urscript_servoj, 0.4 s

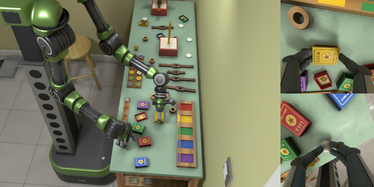R joints 33 -16 108 40 -94 88, 348 -312 799, 0 0 -100, -49 -87 0, 15, tips 0 -18 145, 12 13 147, -12 14 147. L joints -30 20 62 44 -63 106, 520 -119 783, 1 -10 -100, 1 -100 10, 54, tips 0 36 145, 12 -35 146, -12 -35 146. Torso joints 678. Base. Camera 508 -1160 2259, -6 63 -77, 100 9 0
servoj([0.5803, -0.2799, 1.8847, 0.6980, -1.6398, 1.5346]) # right
rq_move(225) # right
set_thumb([0.000, -0.018, 0.145]) # right
set_index([0.012, 0.013, 0.147]) # right
set_middle([-0.012, 0.014, 0.147]) # right
servoj([-0.5151, 0.3552, 1.0832, 0.7614, -1.0982, 1.8571]) # left
rq_move(147) # left
set_thumb([0.000, 0.036, 0.145]) # left
set_index([0.012, -0.035, 0.146]) # left
set_middle([-0.012, -0.035, 0.146]) # left
set_torso([0.678])
set_base([0.000, 0.000, 0.0000])

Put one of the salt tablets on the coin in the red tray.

servoj([0.5800, -0.2821, 1.9945, 0.7054, -1.7223, 1.6056]) # right
rq_move(255) # right
set_thumb([0.000, -0.009, 0.142]) # right
set_index([0.012, 0.008, 0.144]) # right
set_middle([-0.012, 0.007, 0.144]) # right
servoj([-0.5142, 0.3519, 1.0936, 0.7589, -1.1038, 1.8615]) # left
rq_move(116) # left
set_thumb([0.000, 0.045, 0.145]) # left
set_index([0.012, -0.045, 0.146]) # left
set_middle([-0.012, -0.045, 0.146]) # left
set_base([0.000, 0.000, 0.0002])
